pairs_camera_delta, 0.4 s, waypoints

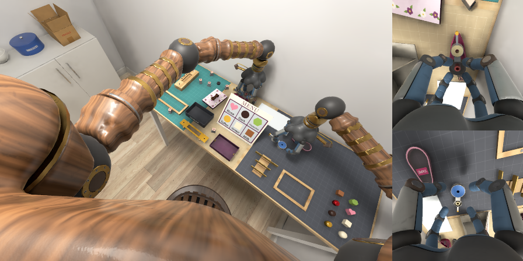R 475 53 786, 0 47 88, -99 -11 6, 81, tips 0 -50 179, 50 0 179, 0 50 179, -50 0 179. L 315 -236 940, 0 47 88, -19 -87 46, 40, tips 0 29 179, 29 0 179, 0 -30 179, -30 0 179. Camera 789, 0 -47 -88

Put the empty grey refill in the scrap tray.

R: position x=-1 y=+0 z=+0 grip=-1 thumb thumb_x=+0 thumb_y=+0 thumb_z=+0 index index_x=+0 index_y=+0 index_z=+0 middle middle_x=+0 middle_y=+0 middle_z=+0 ring ring_x=+0 ring_y=+0 ring_z=+0 | L: position x=-75 y=-28 z=-18 rotation rx=-0.2 ry=+0.8 rz=+0.7 grip=-15 thumb thumb_x=+0 thumb_y=-3 thumb_z=-1 index index_x=-3 index_y=+0 index_z=-1 middle middle_x=-1 middle_y=+4 middle_z=-1 ring ring_x=+4 ring_y=+1 ring_z=-2
